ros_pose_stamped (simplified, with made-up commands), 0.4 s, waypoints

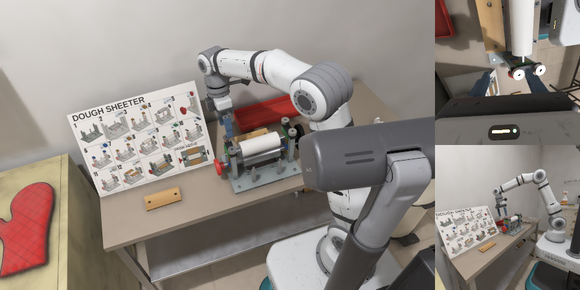R 491 209 937, -25 -1 -97, -97 -1 25, 72. Base. Camera -227 367 1697, 65 -11 -75, -28 -95 -10
pose: {position: {x: 0.4914, y: 0.2089, z: 0.9373}, orientation: {x: 0.704, y: -0.699, z: -0.087, w: 0.093}}
gripper: {position: 0.0718}
base: {forward: 0.0000, left: 0.0000, turn_left: 0.000}

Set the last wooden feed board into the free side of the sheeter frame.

pose: {position: {x: 0.4536, y: 0.3532, z: 0.9155}, orientation: {x: 0.710, y: -0.703, z: -0.026, w: 0.027}}
